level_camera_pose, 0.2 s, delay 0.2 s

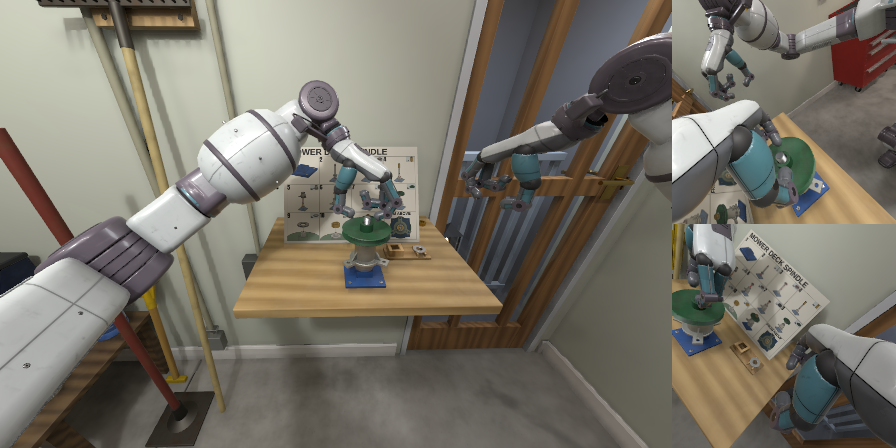R 330 186 445, 0 100 0, -39 0 92, 25, tips 24 26 133, 25 90 135, 9 54 92. L 62 220 441, -2 99 -17, -97 2 24, 24, tips 24 -28 133, 25 -89 135, 9 -54 93. Camera 380, 0 47 88, 100 0 0
R583546361500600500461500592025t500500500i500500500m500500500 L515555360498599483403502524024t500500500i500500500m500500500

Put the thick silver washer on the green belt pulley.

R571565373499600501454499589026i500501500m500500501 L495546359499599488403502524024
